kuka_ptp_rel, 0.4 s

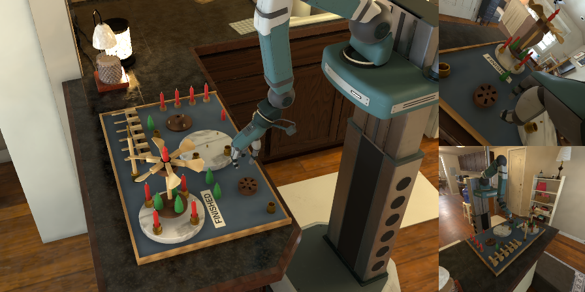R joints 3 51 139 -48 -2, 435 -4 989, 1 -2 -100, 100 -2 1, 17, tips 15 24 124, 16 70 126, 6 43 74. Torso joints 885. Base. Camera 955 994 2008, -31 -70 -65, -91 41 -1

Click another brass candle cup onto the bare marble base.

PTP_REL {A1 -13.56, A2 0.34, A3 -1.23, A4 1.27, A5 0.80}
GRIP(17.7)
